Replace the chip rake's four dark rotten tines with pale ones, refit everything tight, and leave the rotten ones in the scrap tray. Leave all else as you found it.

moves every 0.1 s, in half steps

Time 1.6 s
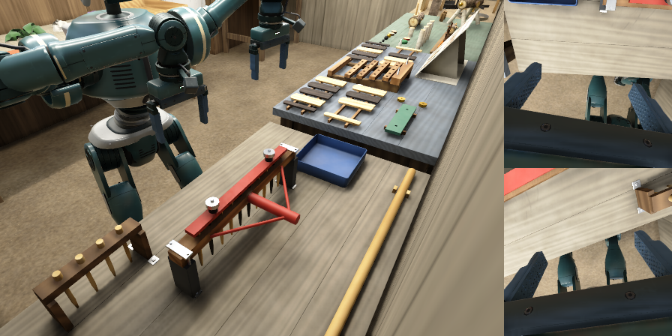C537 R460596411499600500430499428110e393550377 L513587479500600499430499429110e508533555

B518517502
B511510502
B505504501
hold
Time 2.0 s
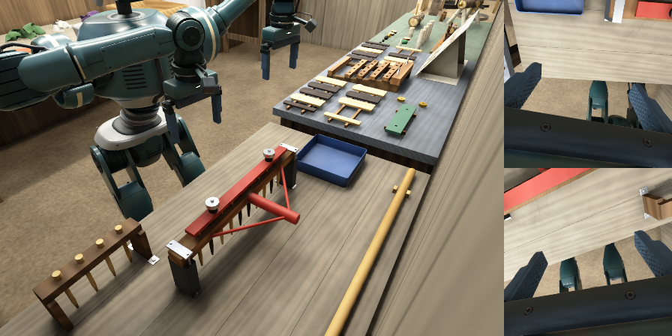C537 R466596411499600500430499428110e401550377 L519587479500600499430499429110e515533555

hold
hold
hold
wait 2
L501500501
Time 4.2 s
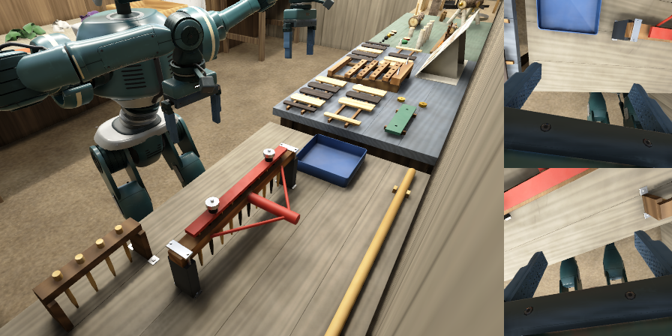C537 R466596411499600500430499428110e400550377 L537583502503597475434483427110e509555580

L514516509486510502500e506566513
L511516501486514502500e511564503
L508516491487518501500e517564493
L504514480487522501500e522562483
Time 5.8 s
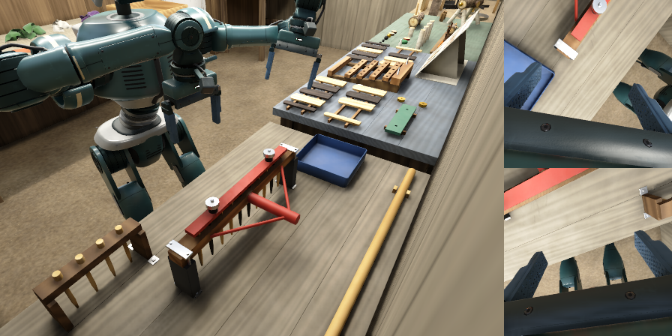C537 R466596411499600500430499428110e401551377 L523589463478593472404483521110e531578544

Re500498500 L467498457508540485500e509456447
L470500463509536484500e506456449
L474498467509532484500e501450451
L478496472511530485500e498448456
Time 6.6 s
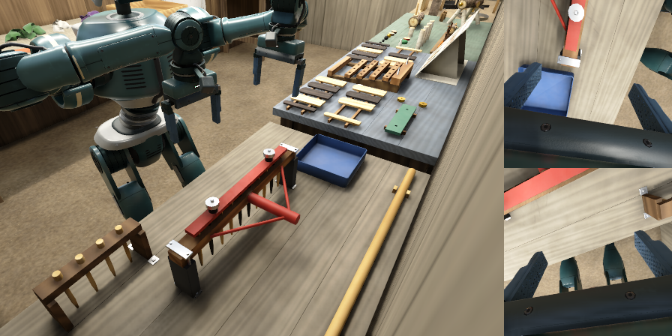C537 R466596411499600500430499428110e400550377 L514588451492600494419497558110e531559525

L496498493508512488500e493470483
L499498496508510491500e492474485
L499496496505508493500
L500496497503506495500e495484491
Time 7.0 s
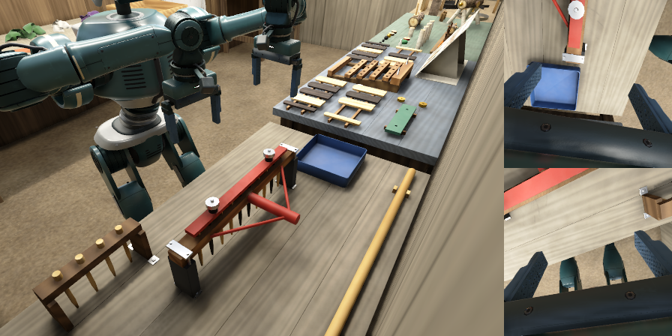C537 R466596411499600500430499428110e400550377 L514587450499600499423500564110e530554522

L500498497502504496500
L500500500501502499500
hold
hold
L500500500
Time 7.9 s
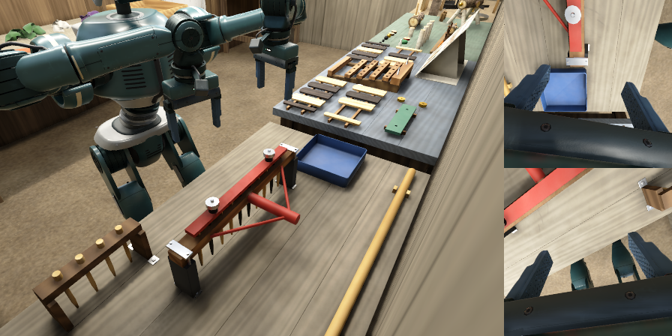C537 R467596409499600500416499446091e400550377 L513590448500600500438500579086e529554518

R509512471500602500460 L493540456500592500460e498518462
R510510472500604500464 L492542458500596500500e498522462
R510510472500604500500 L492544458501600501500e498526462
R510510472499602499500 L494546463500598500500e498526467
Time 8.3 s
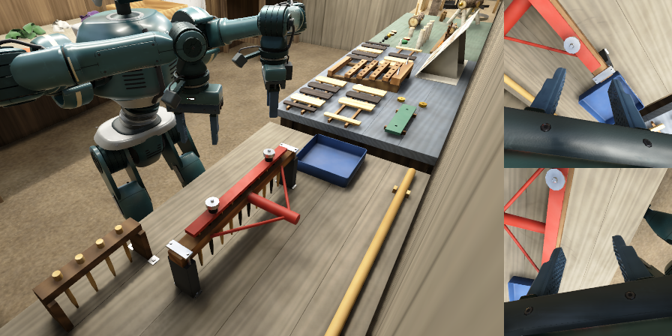C537 R469599403499600500402499519055e399548377 L512598438500600500503500600050e529559510

R509512474499602499500 L493550466500596500500e497528470
R509512474500602500500 L496552471500596500500e498530477
R509512474501604499500 L496554477500600500500e498528480
R510514472500604500500 L497554484500594500500
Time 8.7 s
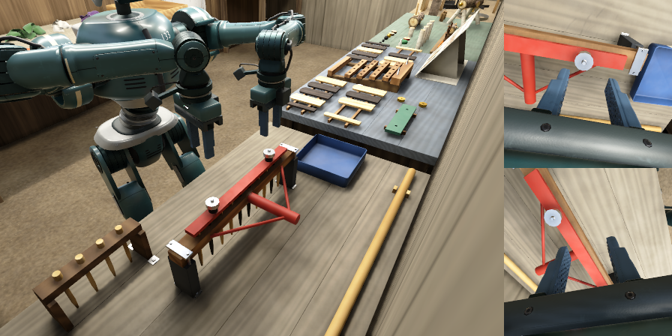C537 R471601398499600500442499581046e399547377 L511610432500600500568500573046e528565504

R509512474500604500500e501488504 L498550489501584501500
R510514475499602499500e502488506 L500534494501556501500
R510514475499602499500e501492504 L500516500500526500500
R509516474500604500500e504494504
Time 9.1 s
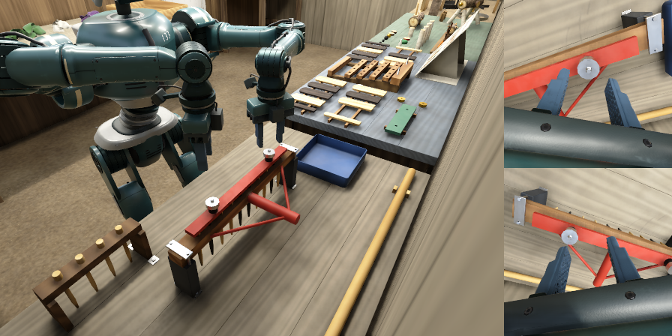C537 R473604392500600500514500599046e399545378 L510617431500600500592500538046e528569503

R507516475500602500500
R508518476500604500500
R510518478501604499500
R508518476501604499500
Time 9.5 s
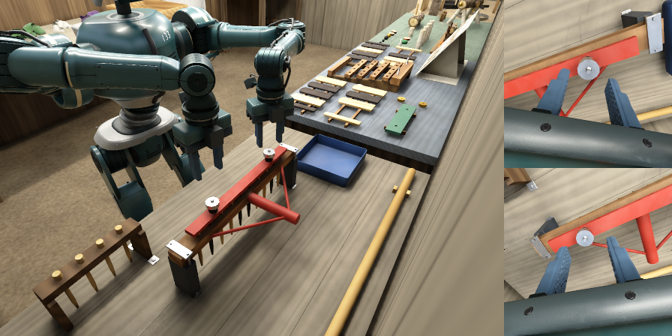C537 R475608387500600500579500562046e401545379 L510617431500600500592500538046e529569503

R507520478500602500500
R507522481500602500500e509492508
R507526483500604500500
R505526488499602499500
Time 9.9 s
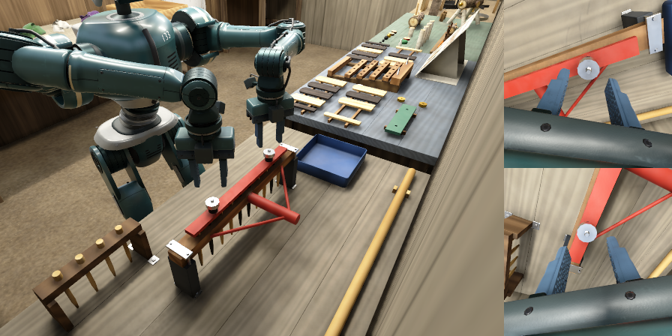C537 R476613383500600500600500491046e402544380 L510617431500600500592500538046e529569503

R503528492500598500500
R502520496500570500500
R500510497500530500500
R500500500
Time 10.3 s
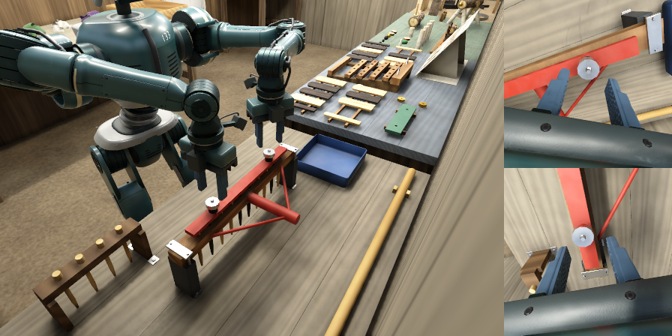C537 R477617381500600500583500444046e404544381 L510617431500600500592500538046e529569503

R500500500500500500500
R500500500500500500496 L500500500500500500496
R497510503500514500500 L500510500500508500500
R494524505500534500500 L500522500500520500500
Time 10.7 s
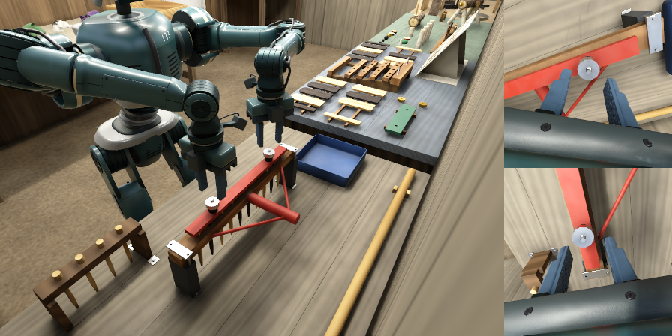C537 R476618382500600500581500441042e404544381 L510618431500600500593500536042e529569503

R494538505500550500500 L500534500500530500500
R497544505501556499500 L501540501500536500500
R497540503501552499500 L501536501500534500500
R497528503500540500460 L500528500500526500460
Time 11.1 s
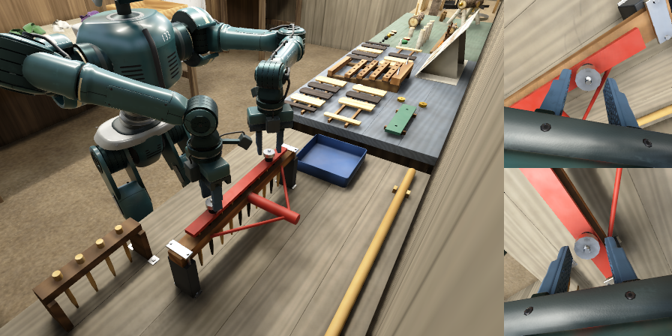C537 R475626383500600500553500415042e405545381 L510625431500600500599500513042e529573504

R499516501500524500460 L500516500500514500460
R500506500500510500463 L500506500500506500460
R500502500e504494504 L500500500
hold
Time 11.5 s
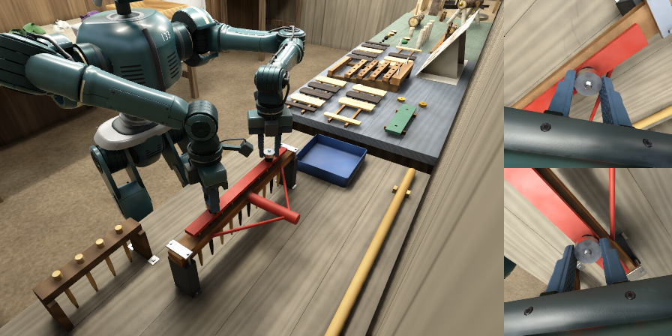C537 R475628383500600500544500410030e405545381 L510627431500600500600500507031e529574504

hold
R500502500500472500500 L500500500500472500500
R500502500500440500500 L500500500500440500500
R500502500500414500500 L500500500500412500500e501496501
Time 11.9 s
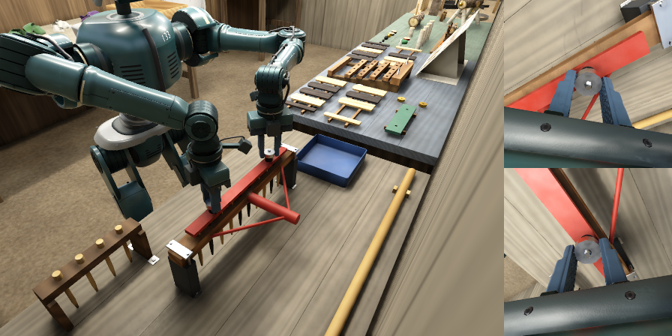C537 R475628383500600500561500421029e405546381 L511627431500600500596500527031e529575504

R500502500499396501500 L500500500500396500500
R500502500499386501500 L500500500499390499500
R499502501499384501500 L499500499499386499500e501500501
R499502501499384501500 L499500499499386499500
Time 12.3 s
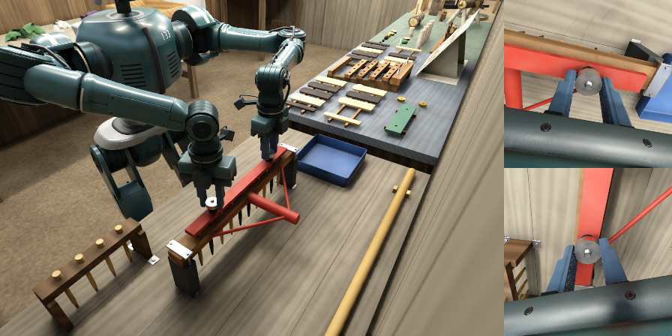C537 R475628383500600500599500487029e404549378 L511627431500600500548500588031e529574504

R499502501500384500500 L499500499499386499500
R499502501500386500500e495516494 L499500499499386499500e500496500
R497502500500386500500 L497500497499386499500
R496502501500384500500 L497500497499386499500
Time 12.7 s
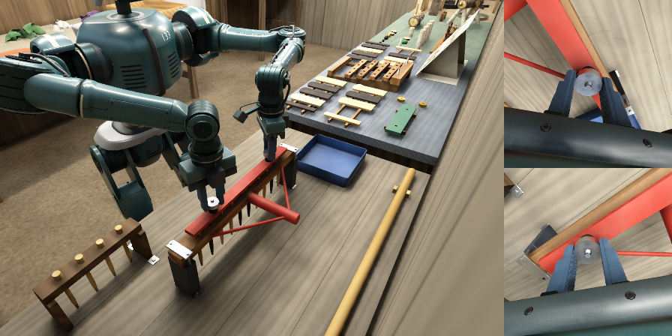C537 R476628383500600500576500564029e403553377 L511627431500600501468499595031e529574504

R496502501499384501500 L499500496496386498500
R496502501499386501500e496510496 L499500496496386498500e501496501
R496502501499384501500 L499500496497386497500
R494502500499384501500 L499500496497386497500
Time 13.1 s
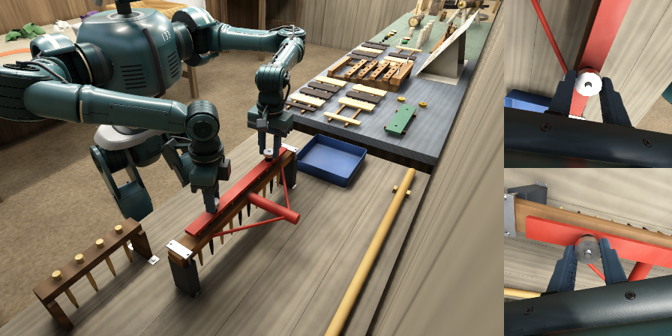C537 R476628383501600500503500600029e403556376 L511627431500600501408499539031e529574504

R496502498499386501500 L500500494497386497500
R496502498499384501500e497510497 L500500494497386497500e500496500
R496502498497384500500 L500500494497386497500
R495502497497384500500 L500500494497386497500
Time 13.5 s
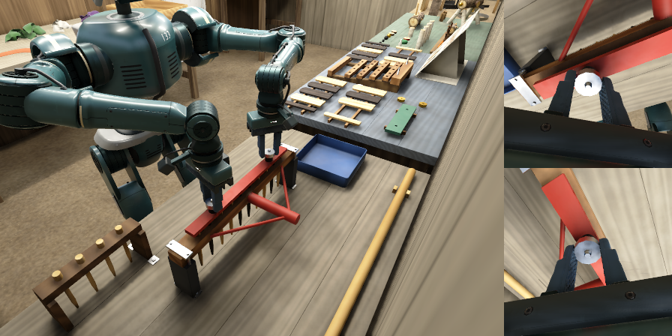C537 R476628383500600501427500569029e402559375 L510627431499600501409500458031e529574504

R495502497497386500500 L502500496497386497500e499496499
R496502496496386501500 L502500496499386496500
R496502496496384501500 L502500496499386496500
R497502497497386500500e499502499 L502500496499386499500
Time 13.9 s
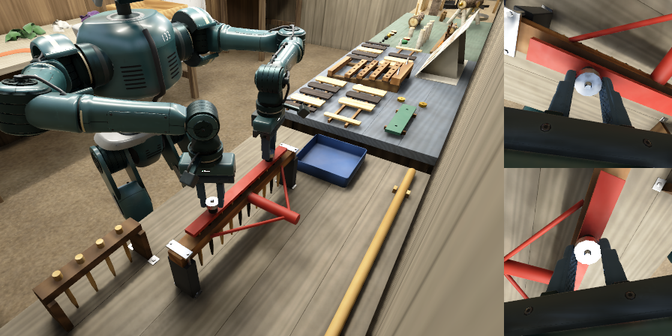C537 R476628383500600501400500493029e402561374 L510627431500600500469500405031e529574504

R497502497497384500500 L502500496499384499500
R497502497497384500500 L503500497499384499500
R497502497497388500500e497510497 L503500497499388499500e500496500
R497502497497404500500 L503500497499404499500
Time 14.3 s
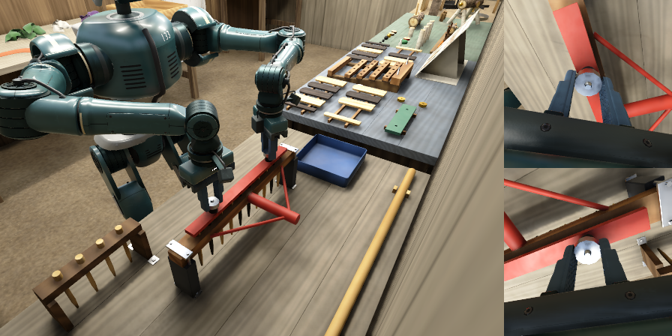C537 R475628383500600500438500422029e401563374 L510627431499600501550501413031e529574504

R497502497499424501500 L503500497499426499500
R499502499499456501500 L501500499499456499500
hold
R499502499
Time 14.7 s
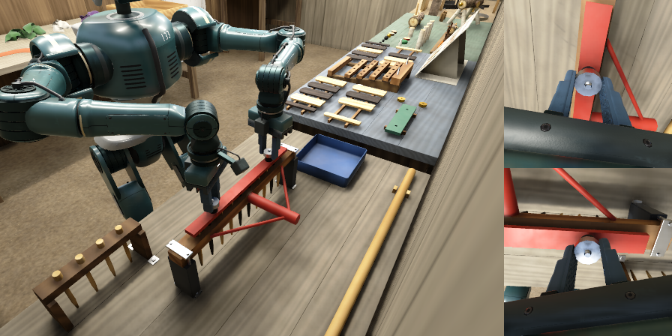C537 R475628383500600500469500405029e401564374 L510627431499600500577501436031e529574504

hold
R499502499499504501512 L501500499500504497510
R499502499500526500500 L501500499500528497500
R501500499500554500500 L501500499499556499500
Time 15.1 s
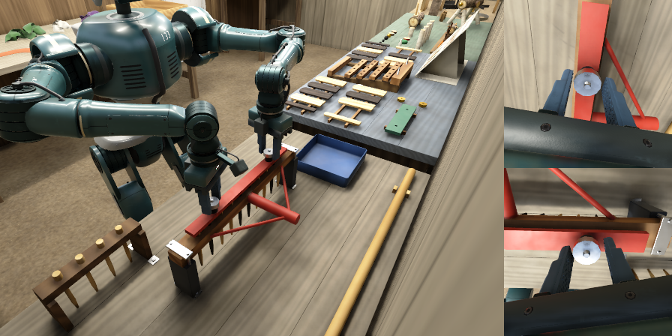C537 R475628383500600500462500408041e401564374 L510627431500600501571500430041e529574503

R500500500500582500500 L500500500500584500500e500498500
R500498500500602500500 L500500500501604501500
R500498500500608500500e503488503 L500500500501612501500
R501500499501612499500 L500500500501614501500
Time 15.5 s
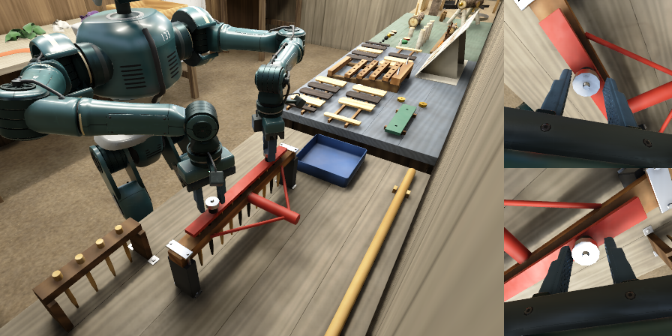C537 R475628383500600500412500452041e401562374 L510627431500600500510500400041e529574503

R503500500501614499500 L500500500501614501500e500498500
R500500500500614500500 L500500500501616501500
R500500500500612500500 L500500500500614500500
R500500500501610499500e501486504 L500500500500614500500e501498501
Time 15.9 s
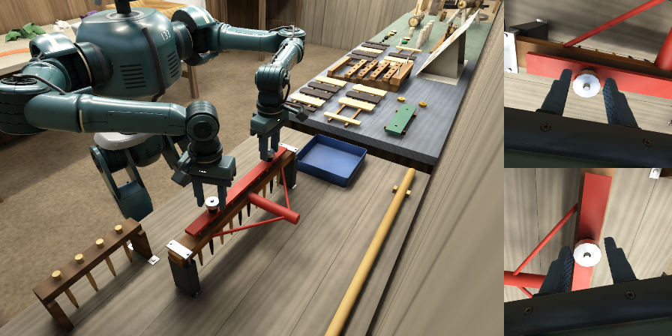C537 R475628383500600500405500532041e402560374 L511627431500600500433500426041e529574504

R500500500501612499500 L500500500501614501500
R500500500500612500500 L500500500501614501500
R500500500500610500500 L500500500500614500500e500496500
R500500500501612499500 L500500500500616500500
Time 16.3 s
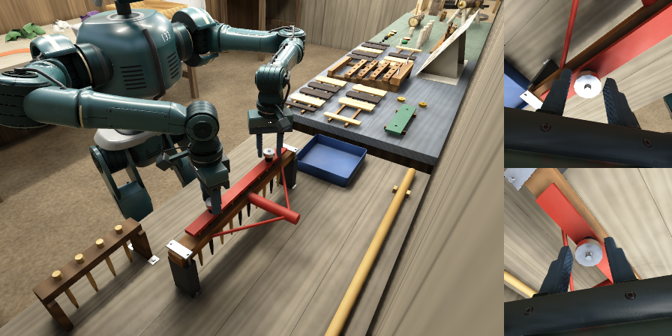C537 R475628382500600500459500591041e402558375 L511627431500600500400500501041e529574504

R500500500501612499500 L499500501503614500500
R500500500500614500500e504488504 L500500500503614500500
R501500499500612500500 L500500500500614500500
R501500501501610499500e504480507 L500500500500614500500
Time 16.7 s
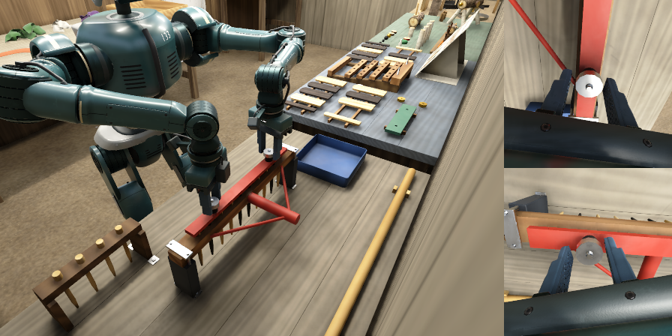C537 R475628383500600500539500592041e403555376 L510627431500600500433500575041e529574504

R500500500501610499500 L500500500501614501500
R500500500501610499500 L500500500501614501500e500496500
R500500500500612500500 L500502500501614501500
R500500500500612500500 L500500500500612500500
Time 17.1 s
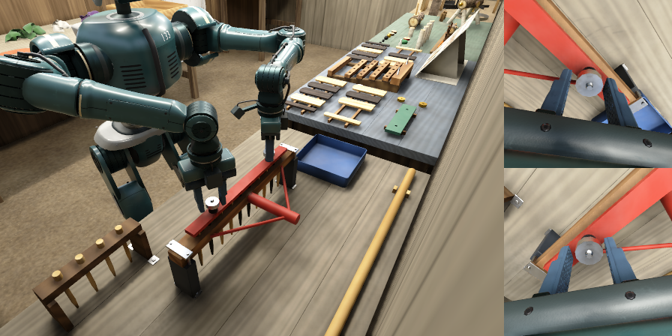C537 R475628383500600500594500535041e403552377 L511627431500600500511500599041e529574504

R500500500503610500500 L500500500500612500500
R501500499501612499500 L500500500500614500500e500498500
R500500500500612500500 L500500500501616501500
R500500500500610500500 L500500500501612501500
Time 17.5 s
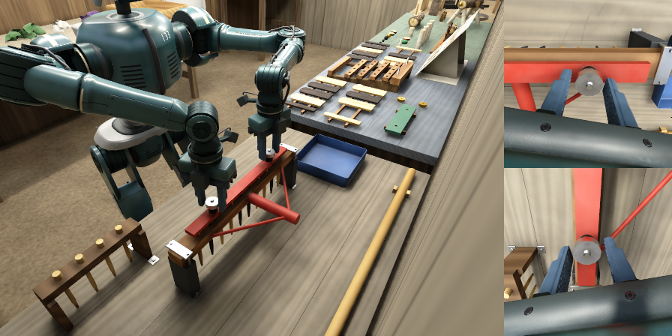C537 R475628382500600500590500456041e404549379 L510627431500600500581500559041e529574504

R500500500501594499500e506480510 L500500500500596500500e500496500
R500500500501566499460 L500500500500568500460
R500500500500512500500 L500498500500514500500
R500500500500458500500 L500500500500460500500
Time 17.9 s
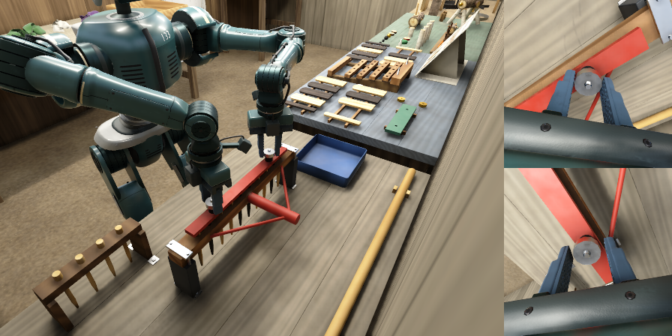C537 R475628382500600500562500421041e405546380 L510627431500600500599500517032e529574504

R500500500500418500500 L500500500500418500500
R500500500499398501500 L500500500499396499500
R501500499499388501500 L500500500499388499500e501496499
R500500500499384501500 L499500499499384499500
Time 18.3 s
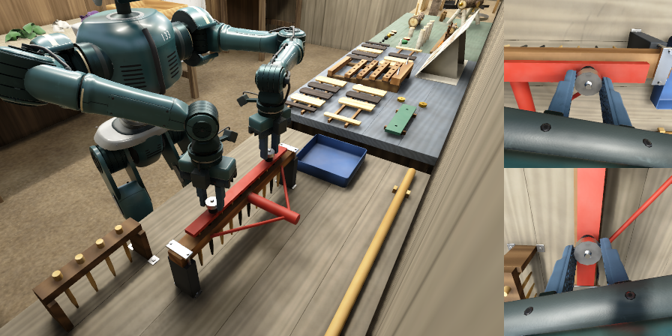C537 R475628383500600500598500478031e404550378 L511627431500600500566500575031e529574504

R499500499500386500500 L499500499499384499500
R499500499500386500500e493512495 L499500499499386499500e499498499
R499500499499386501500 L499500499499386499500
R499500499499384501500 L499500499499384499500
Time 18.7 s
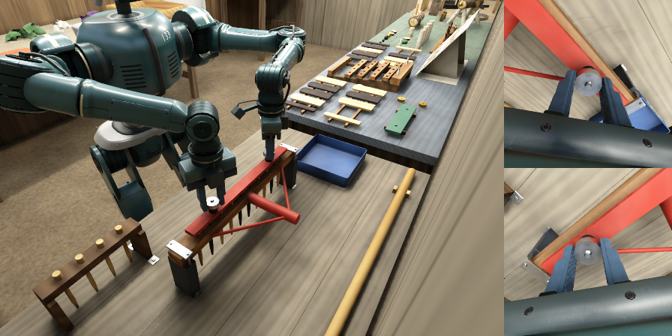C537 R476628383500600500581500558031e403553377 L511627431500600500487500599031e529574504

R499500499499386501500e499512496 L497500497499386499500e500496500
R499500499499386501500 L499500496499388499500
R497500497497388500500 L499500496497388500500
R497500497497388500500 L499500496496386498500
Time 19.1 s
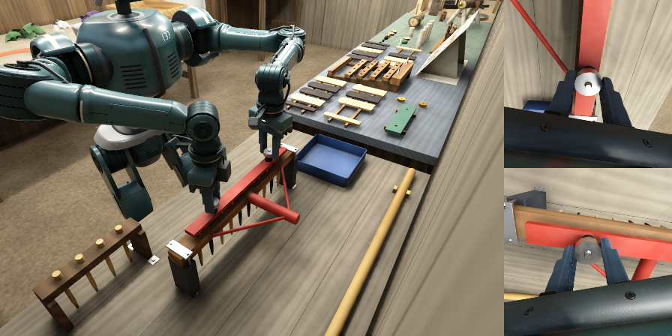C537 R476628383500600501512499599031e403556376 L511627431500600501419499558031e529574504

R497500497497384500500e497506497 L499500496497384497500e500496500
R497500497499386501500 L500500494497386497500
R497500497497384500500 L500500494497384497500
R497500497497386500500e497510497 L500500494497386497500e500498500
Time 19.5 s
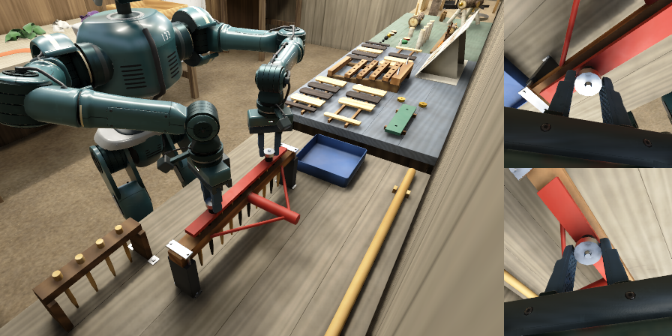C537 R476628383500600501434499575031e402558375 L510627431499600501403499477031e529574504

R497500497497386500500 L502500496497386497500
R499500496497386500500 L502500496499384496500
R498500494497386500500 L502500496500386497500e499494499
R498500494497384500500 L502500496500384497500
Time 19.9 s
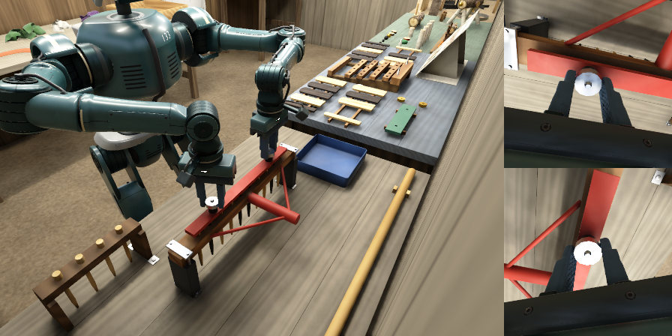C537 R476628383500600501400500502031e402561375 L510627431499600500451500413031e529573504

R499500496497386500500 L502500496500386497500
R499500496497388500500 L503500497500386497500
R499500496499388499500 L503500497500386497500
R499500496499388499500e497504497 L503500497500388497500e497494500
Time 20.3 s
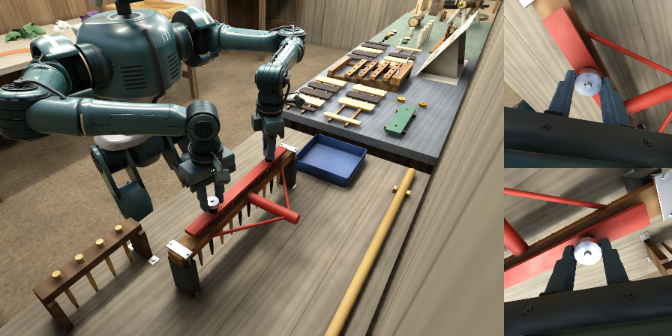C537 R475628383500600501432500427031e402563374 L510627431499600500532501405031e529574504

R499500496499404499500 L503500497499404499500
R499500496499424499500 L503500497499424499500
R500500497497458500500 L501500499499456499500
R500500497499486501500
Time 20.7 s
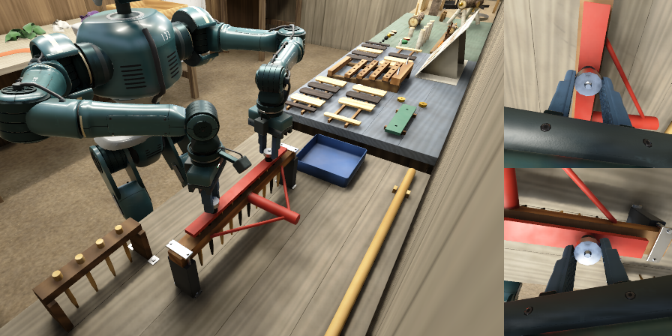C537 R475628383500600500479500402031e401564374 L510627431499600500577501436031e529573504

hold
hold
R500500500500500500500
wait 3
R500500497500528500510 L501500499500528497510
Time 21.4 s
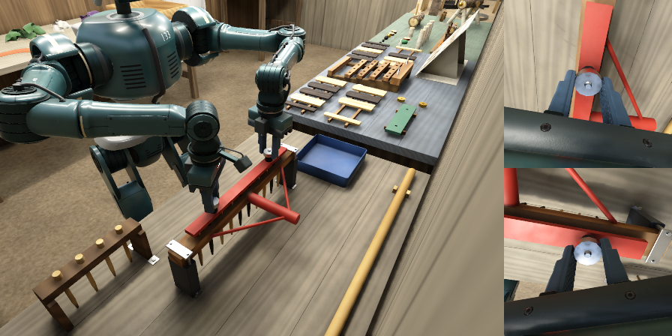C537 R475628383500600501481500402031e401564374 L510627431499600500577501436031e529573504

R500500497500560500500 L501500499500560497500
R500500497500588500500 L500500500500586500500
R500500500500604500500 L499500501501602501500
R500500503500612500500 L500500500501612501500e500498500
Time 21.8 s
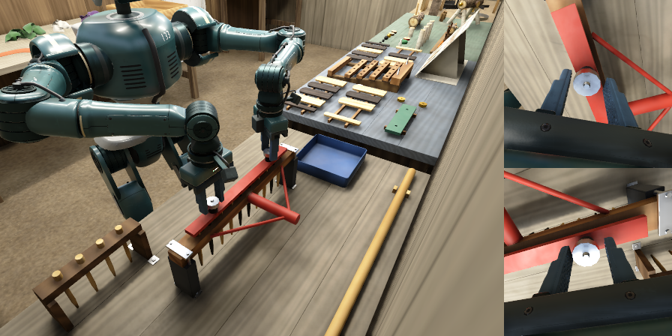C537 R475628382500600500430500429041e401564374 L510626431500600500530500405041e529574504

R499500501500614500500 L500500500501614501500
R500500500501614499500e499490501 L500500500500616500500
R500500500501612499500 L500502500500614500500
R501500501500614500500 L500500500501614501500e500498500
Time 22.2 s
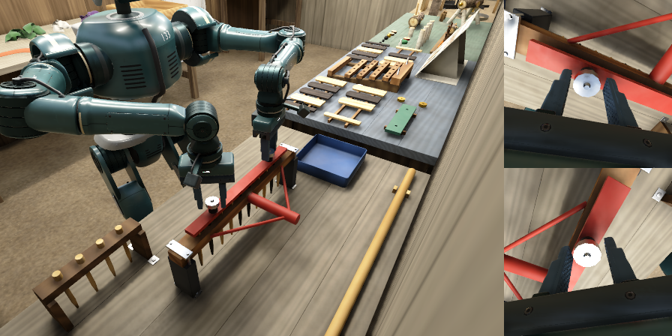C537 R475628382500600500400500503041e401562374 L510627431500600500449500414041e529574504

R501500501500614500500 L500500500501614501500
R500500500501616499500 L500500500501614501500
R499500499501616499500e500486503 L500500500500614500500e499496501
R500500500500614500500 L500498500500614500500
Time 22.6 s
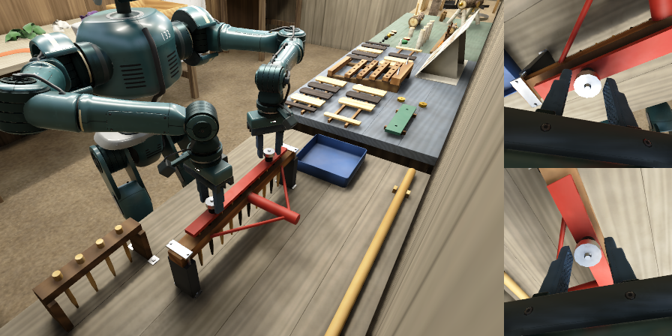C537 R475628383500600500436500577041e402559375 L510627431500600500402500480041e529574504

R501500501500612500500 L500500500500614500500
R500500500501614499500 L500502500503614500500
R500500500501614499500 L500500500503612500500e500500500
R500500500500614500500 L499498499500614500500
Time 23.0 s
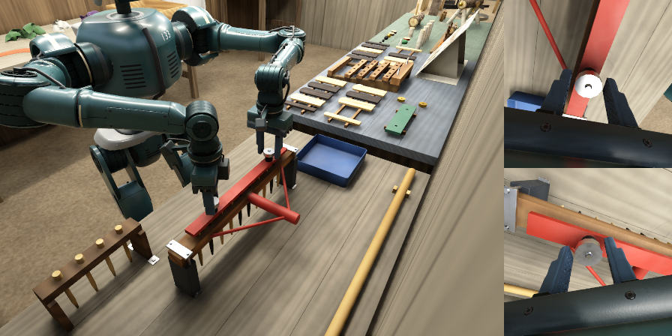C537 R475628383500600500514500599041e402557375 L510627431500600500419500559041e529574504

R500500500500612500500e504480507 L500500500500614500500
R500500500501614499500 L500502500501614501500e500498500
R500498500501614499500 L500500500501614501500
R500498500500612500500 L500498500500614500500
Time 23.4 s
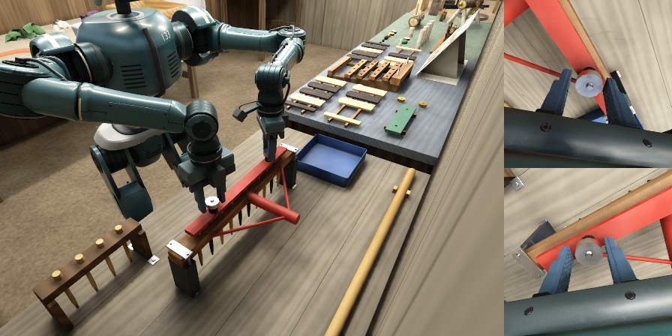C537 R475628383501600500583500556041e403554376 L510626431500600500490500599041e529574504

R500500500501612501500 L500500500500612500500
R501500501501614499500 L500500500501614501500e500498500
R500500500501616499500 L500500500501616501500
R500500503501616499500 L500500500500616500500
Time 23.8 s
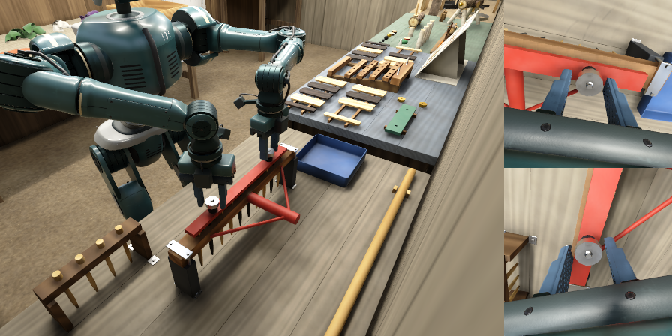C537 R475628383500600500597500476041e403551377 L510626431499600500567500574041e529574504

R500500500500610500500 L500500500500610500500e499496499
R500500500500594500500e506482510 L500500500500594500500
R500500500501570501460 L500500500500570500460
R500500500500514500500 L500500500500514500500
